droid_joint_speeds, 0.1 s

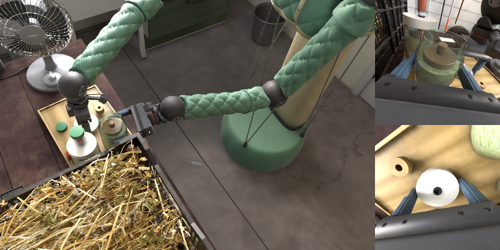R joints 74 1 -85 33 -103 78 -143, 1030 27 808, 0 0 -100, 7 100 0, 95. L joints 17 -8 0 95 4 -32 168, 952 148 883, 98 -10 -18, -11 -99 -1, 91. Torso joints 730. Base. Camera 1039 751 1771, -30 -48 -82, -90 44 6

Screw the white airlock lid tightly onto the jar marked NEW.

[0.00, 0.00, 0.00, 0.00, 0.00, 0.00, 0.00, 0.31, 0.00, 0.00, 0.00, 0.00, 0.00, 0.00, 0.00, 0.29, 0.000, 0.000, 0.000, 0.00]
